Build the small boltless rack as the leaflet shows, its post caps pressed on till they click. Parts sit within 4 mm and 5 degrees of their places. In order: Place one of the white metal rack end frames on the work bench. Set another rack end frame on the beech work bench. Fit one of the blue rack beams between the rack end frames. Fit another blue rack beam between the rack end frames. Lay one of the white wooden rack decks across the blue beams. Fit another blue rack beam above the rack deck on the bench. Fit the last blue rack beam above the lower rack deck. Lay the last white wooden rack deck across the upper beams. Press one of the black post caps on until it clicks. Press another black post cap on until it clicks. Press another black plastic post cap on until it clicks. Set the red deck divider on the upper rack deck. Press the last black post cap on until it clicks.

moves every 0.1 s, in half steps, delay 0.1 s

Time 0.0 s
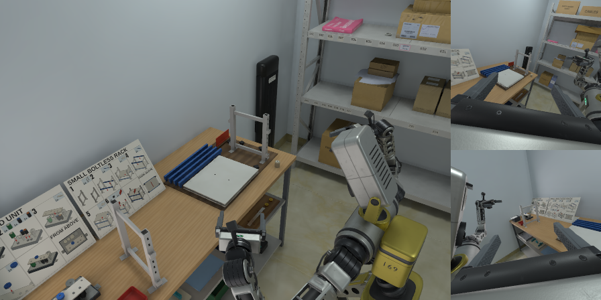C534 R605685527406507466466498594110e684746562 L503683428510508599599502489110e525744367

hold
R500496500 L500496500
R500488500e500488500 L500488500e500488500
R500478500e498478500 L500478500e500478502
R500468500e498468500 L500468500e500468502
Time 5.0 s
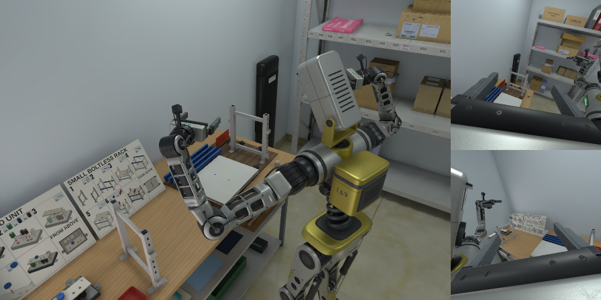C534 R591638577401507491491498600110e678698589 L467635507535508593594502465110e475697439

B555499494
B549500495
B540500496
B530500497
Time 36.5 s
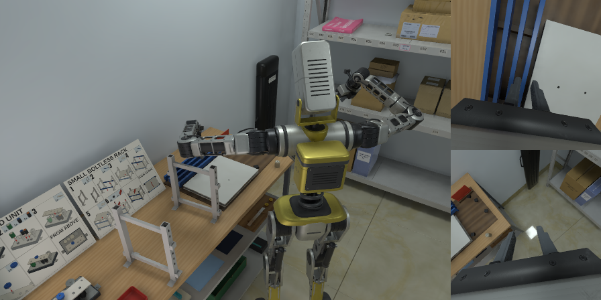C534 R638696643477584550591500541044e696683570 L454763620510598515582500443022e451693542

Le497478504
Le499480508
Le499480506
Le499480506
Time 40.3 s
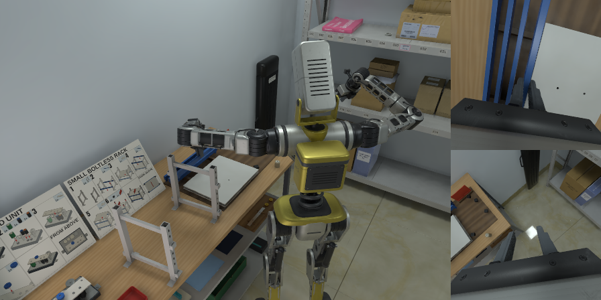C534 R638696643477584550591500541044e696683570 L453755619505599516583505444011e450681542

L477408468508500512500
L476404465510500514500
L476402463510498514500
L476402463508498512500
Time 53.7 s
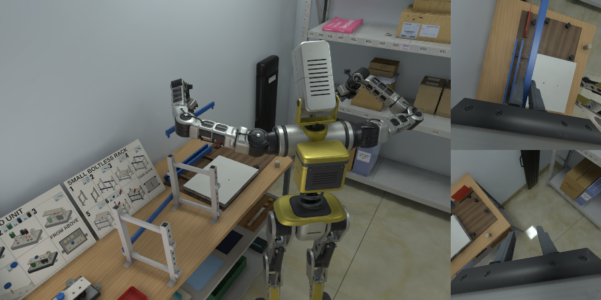C534 R638696643477584550591500541044e696684570 L448706627520594528582499443012e451667542

B500500504
B500500513
B500500524
R498500500 L498500498 B500500535
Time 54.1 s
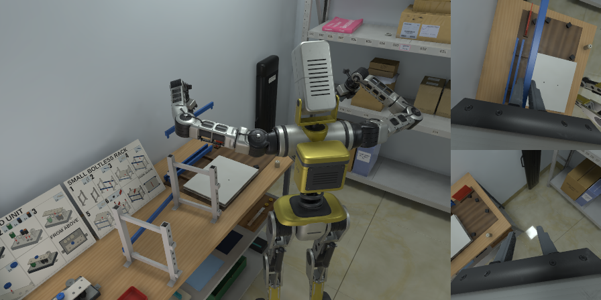C534 R633696645475584549589500545044e693684575 L444706622519594529584499446012e450667537

B500500544
R498500500 L498498498 B500500553
L498498498 B500500560
B500500567
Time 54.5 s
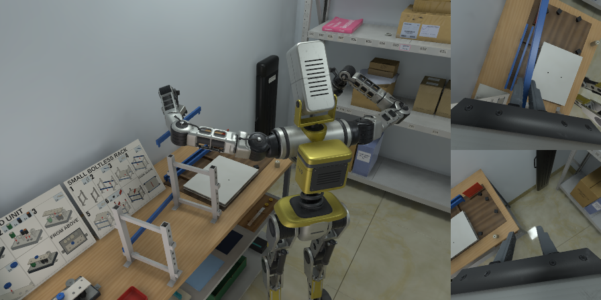C534 R611696652468584544581500558044e682684592 L428706599514594531592499460012e448667516

R498498500 B500500572
L500498498 B500500575
B500500577
R500500500 B500500578
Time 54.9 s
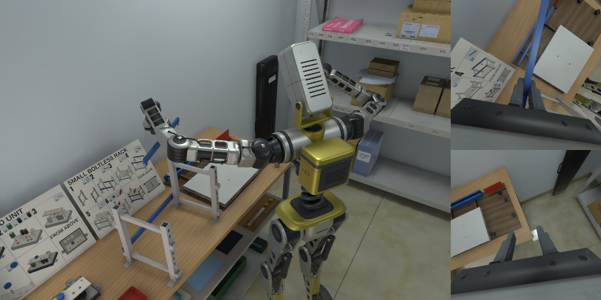C534 R579696656459584536566500575044e661684614 L413706562507594534598499482012e451667486

B500500577
L500500500 B500500574
B500500570
B500500565
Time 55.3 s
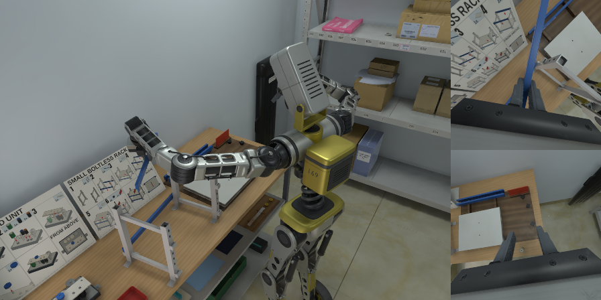C534 R546696652452584525547500588044e636684630 L406706523499594534600499505012e460667458

R502500500 B500500558
B500500550
L502498502 B500500541
R502500500 B500500531
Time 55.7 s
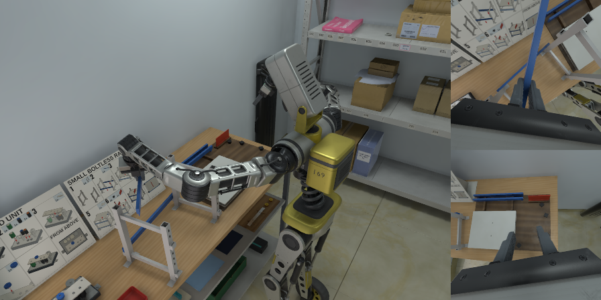C534 R527696646448584518534500594044e617684638 L406706498494594534598499520012e471667440

L499498504 B500500520
R502500502 B500500510
R504500503
hold
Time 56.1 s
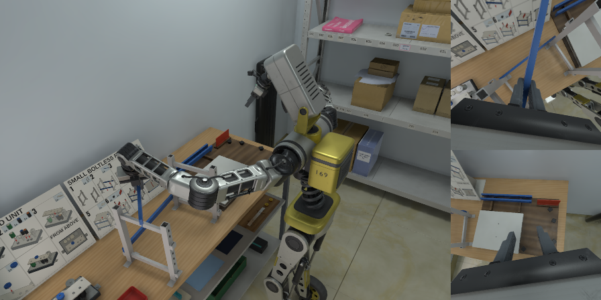C534 R520696644447584515529500596044e613684639 L407706490492594533597499525012e473667436

hold
hold
L516492499499506506500
L537482497499512514500
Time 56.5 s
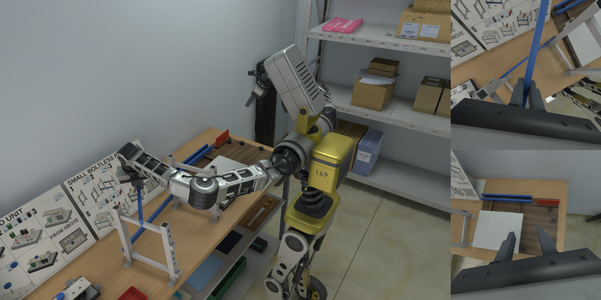C534 R520696644447584515529500596044e613684639 L408706490492594533597500524012e474668435

L554472495498518520500
L564470493498522524500
L568470494497524526500
L570472494498524524500
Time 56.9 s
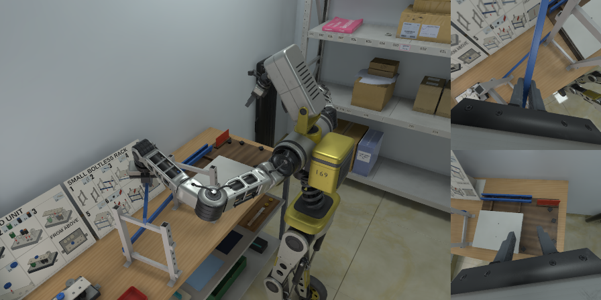C534 R520696644447584515529500596044e613684639 L420700489481592534598517510012e483673423

L576482493498526522500
L582494494499530518500
L591510494499532514500
L597522493502532511500
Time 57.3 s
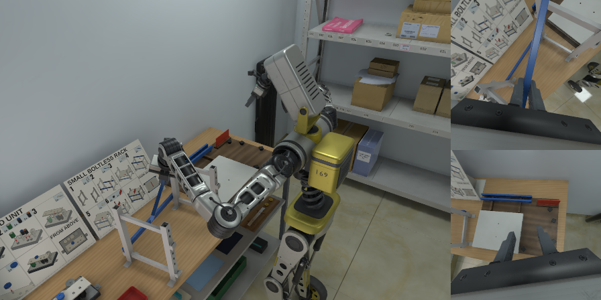C534 R520696644447584515529500596044e613684639 L437697487473589538594533489012e493683415

L601528494503532509500e562562471
L598534495501532504500e558562480
L586552495500530498500e557554486
L572570495497524493500e557542488
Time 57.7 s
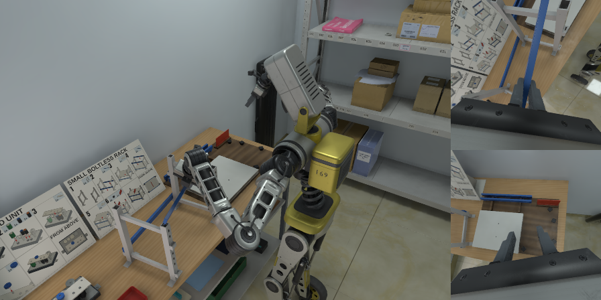C534 R520696644447584515529500596044e613683639 L458704486477586545586539468012e507696410

L548588494493514484500e543522489
L525598496490506478500e519500495
L511602498488502474500e503488494
L507602497488500476500e487484502
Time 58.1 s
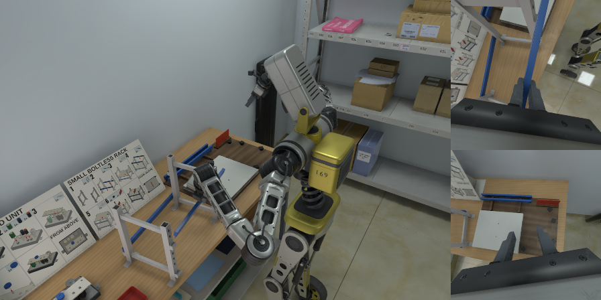C534 R520696644447584515529500596044e613683639 L467727485495591540588523458012e513697408

L505602495488500476500e477480504
L505600497488500476500e465464504
L498592500491500480500e452448510
L491584503492500486500e445444514
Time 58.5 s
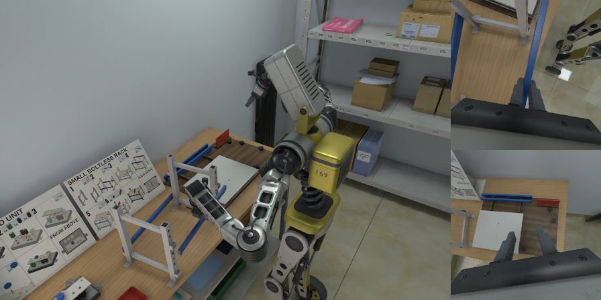C534 R520696644447584516529500596044e613684639 L468747484510594533590505457012e505689409

L484574507e441454524
L478566510498500498500e444470529
L476556512e450484530
L478546510
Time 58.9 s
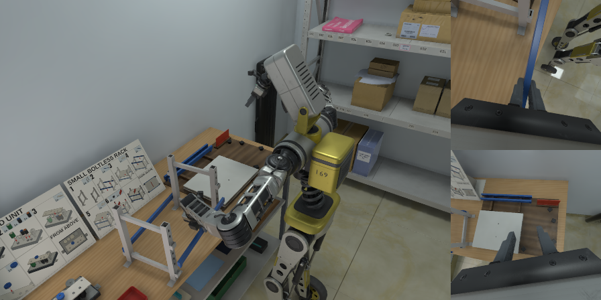C534 R520696644447584516529500596044e613683639 L464765486515594530590499457012e492682416

L487526506
hold
hold
L500498500
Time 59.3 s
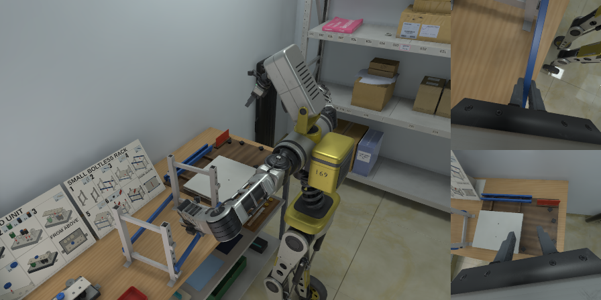C534 R520696644447584516529500596044e613683639 L462768487515594530590500457012e489682418

hold
hold
hold
L498502502
L495506505
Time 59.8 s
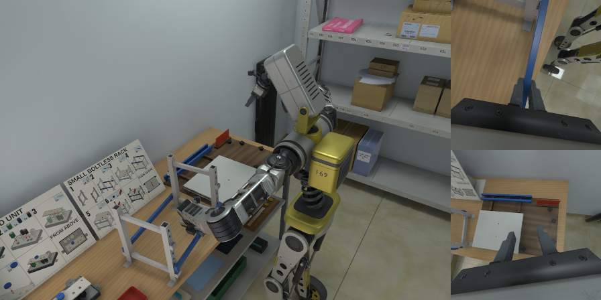C534 R520696644447584516529500596044e613683639 L462769487515594530590500457012e489682418

L495508505498500502500
L498508502
L498510500
L498512500
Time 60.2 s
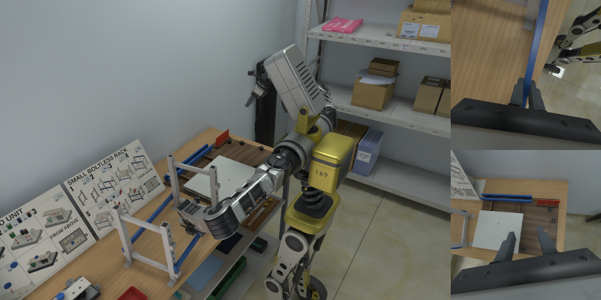C534 R520696644447584516529500596044e613683639 L461771488514594529590500456012e487682420

L500510500
L500510500
L500510500
L500510500
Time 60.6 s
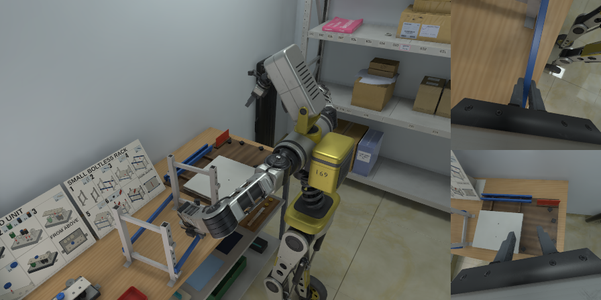C534 R520696644447584516529500596044e613683639 L461774488514594529590500456012e486682421

L500510500
L500508500
hold
hold
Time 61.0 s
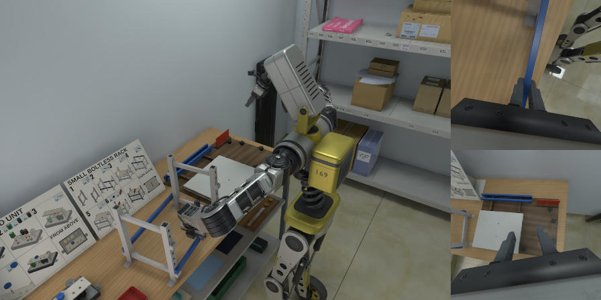C534 R520696644447584516529500596044e613683639 L461775488514594530590500457012e485682421

L500504500500500500514
hold
hold
hold
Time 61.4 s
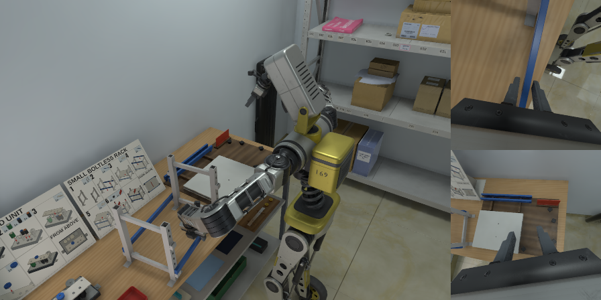C534 R520696644447584515529500596044e613684639 L461775488514594530590500457026e485682422

L500492500
L500474500
L498454500
L500438500
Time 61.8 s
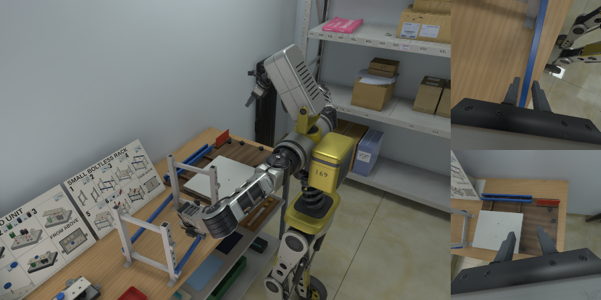C534 R520696644447584515529500596044e613683639 L461770488514594530590500457026e487682419

L500434500
L500444500
L500460500
L500480500
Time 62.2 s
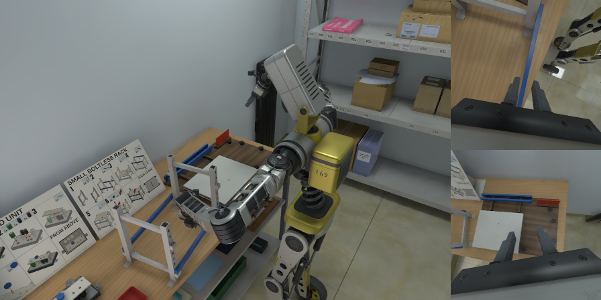C534 R520696644447584515529500596044e613683639 L461757488514594530590500457026e492682416

hold
hold
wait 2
B500500502
B500500514
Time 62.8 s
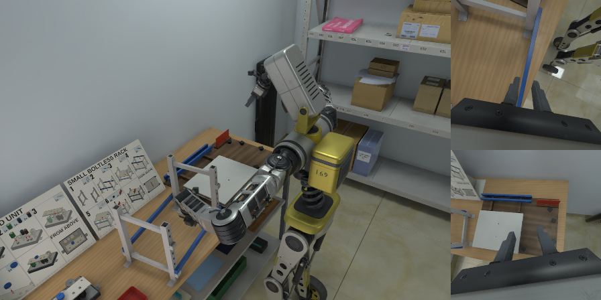C534 R520696644447584515528500596044e613683639 L461757488514594530590500457026e493682415

B500500532
R496500497 B500500547
L500500498 B500500554
B500500552
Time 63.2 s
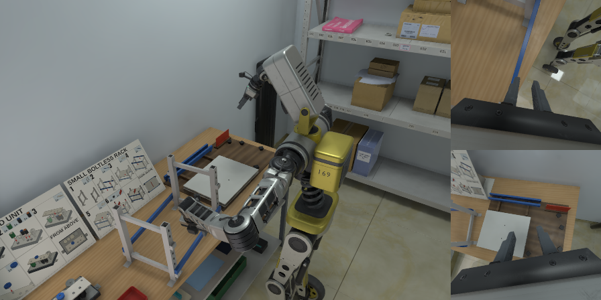C534 R504696635446584509516500599044e596684643 L465757473510594531595500469026e506682405

B500500541
B500500524
R502500502
R504500503 L500500502
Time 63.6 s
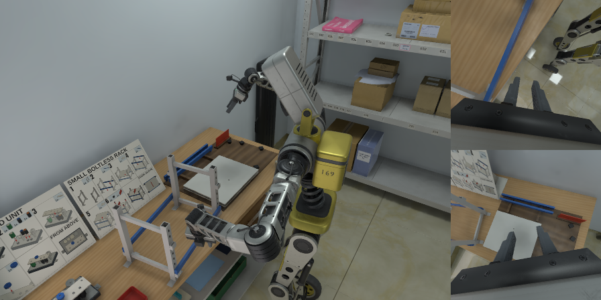C534 R494696628445584504508500600044e585684644 L469757463508594532597500477026e515682399

hold
hold
hold
R493518495501492496504 L506480521501502504504
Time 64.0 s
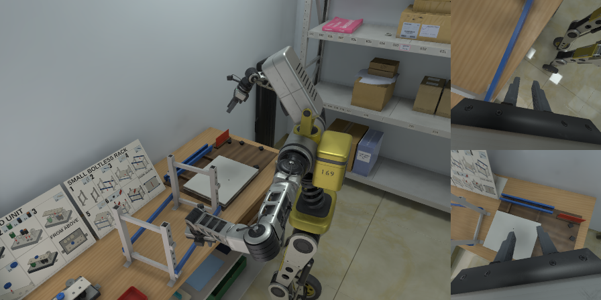C534 R495696629445584504508500600044e586683644 L469757464508594532597500476026e515682400

R485540491504484491511 L513458543503502507509
R478558488504478487500 L516442560502502511500
R475568483505472485506 L518432570502504513505
R475572483505470485500 L521426577502504513500
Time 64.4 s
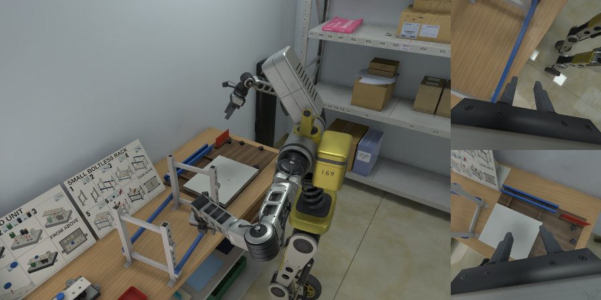C534 R490707626453588498491497600061e580687643 L473745476501594534596508474040e514681400

R475572483505472485507 L521426577504504511505
R473572483505472483500 L521428577504504511500
R473572483505470483506 L521428577504504513505
R474572485505470483500 L521426577504506513500
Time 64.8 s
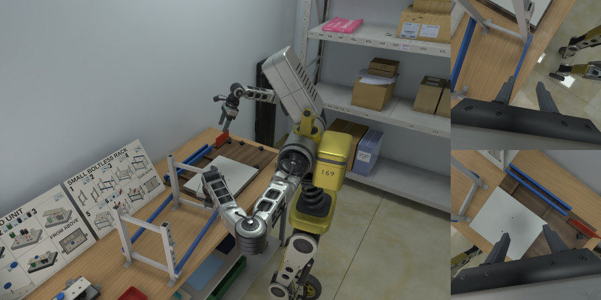C534 R484725622468594492466497594074e571692641 L478727495492593536594519471050e504678405

R474572485505470485507 L521426577504506513505e441458544
R474572485505470485500 L521426577504504511500e439448554
R474572485505472485506 L521428577504504511505
R474570485507472485500 L522434579504506511500
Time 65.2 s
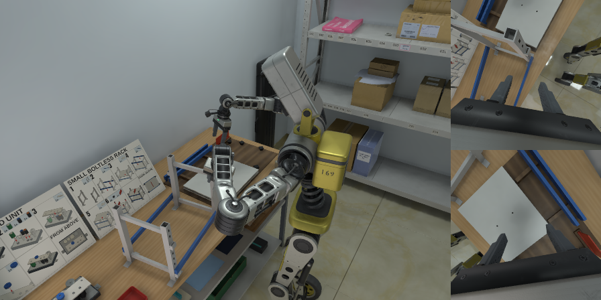C534 R478739619481597489448499585087e560696636 L482712510486591538591527469060e491667417

R474572485507470485507 L523442585503506509500
R474570485505470483500 L528468592501508504500e451442595
R474570487505472483506 L530500595500510500500
R474568487507472485500 L527538586496510497500
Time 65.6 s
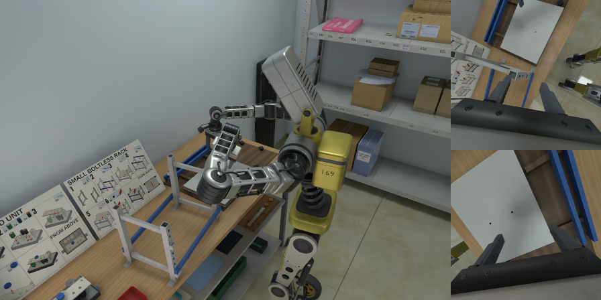C534 R473755616496599490430504571100e547700627 L488705530484591540588531464060e480655438

R474568487507472485504 L525568574492508497500
R480556488504476487500 L521584563488506498500
R485540491504482491500 L518588558488506500500
R490522498503490496500 L518590556487506502500e483524605
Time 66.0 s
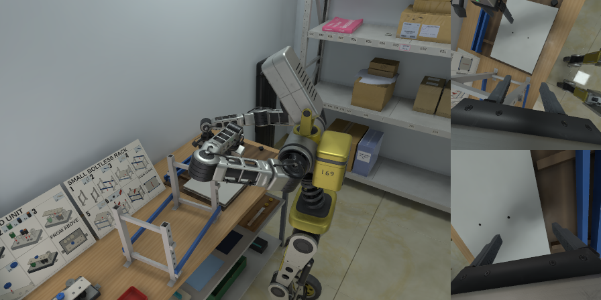C534 R468768614508600494419510558104e536702615 L493722545488594533586526457060e473658461

R496508499 L519592554486506501500e491528606
L518592556486506499500e498538603
L518592556486504499500
L517590554486504501500
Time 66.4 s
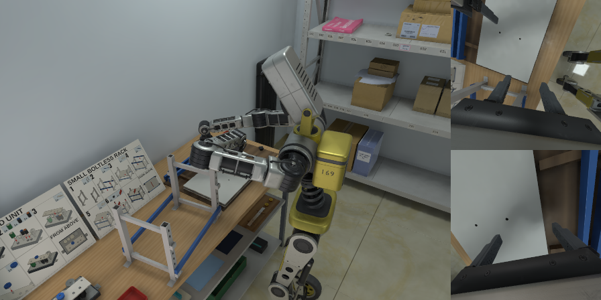C534 R468769613508600495418509557104e535702614 L499744559489597521584521450060e472665485

L517590554486506501500
L517590554486506499500
L517588554488504500500
L512576545490504500500
